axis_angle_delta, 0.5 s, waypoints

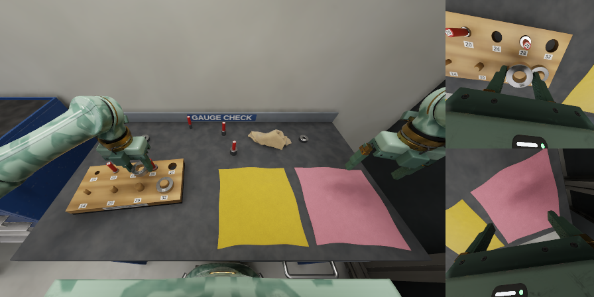R 379 -432 980, -1 -1 -100, -26 -97 1, 110. L 414 267 937, -1 -1 -100, 3 -100 1, 52. Base. Head 0 50. Camera 152 0 1345, 64 0 -77, 0 -100 0

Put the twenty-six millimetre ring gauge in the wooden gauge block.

right position: 0.0 0.0 0.0; rotation: 0.81 -0.47 0.34 0.5
left position: -0.6 2.0 -1.2; rotation: 0.20 0.01 0.98 2.5; gripper: 4.1
base: 0.0 0.0 0.0
head: -0.1 0.0
